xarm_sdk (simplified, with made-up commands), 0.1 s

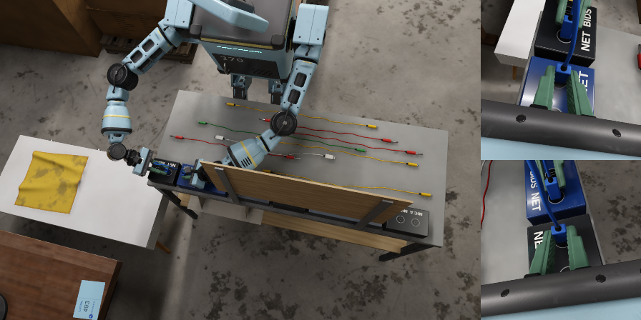R 571 -260 81, 0 80 -60, 100 0 0, 17. L 570 -163 78, 0 -79 -61, -100 0 0, 17. Base. Camera 927 327 1441, -32 -19 -93, -24 96 -11
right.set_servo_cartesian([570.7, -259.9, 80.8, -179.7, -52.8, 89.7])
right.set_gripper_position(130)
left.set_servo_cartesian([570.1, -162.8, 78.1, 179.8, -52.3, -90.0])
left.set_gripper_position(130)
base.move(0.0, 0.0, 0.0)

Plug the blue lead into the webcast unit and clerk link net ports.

right.set_servo_cartesian([571.6, -259.6, 79.8, -179.5, -52.9, 89.5])
right.set_gripper_position(223)
left.set_servo_cartesian([570.4, -163.7, 78.1, 179.8, -52.3, -90.0])
left.set_gripper_position(217)
base.move(0.0, 0.1, 0.0)
